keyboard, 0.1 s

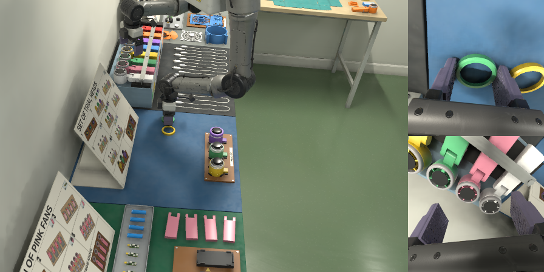R -231 935 1690, -5 100 6, 67 7 -74, 94. L -52 1166 1509, 0 100 0, 9 0 -100, 56. Base. Camera 1182, 6 64 77, 100 -9 0

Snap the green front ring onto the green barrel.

L> d1 r13 s1 x10
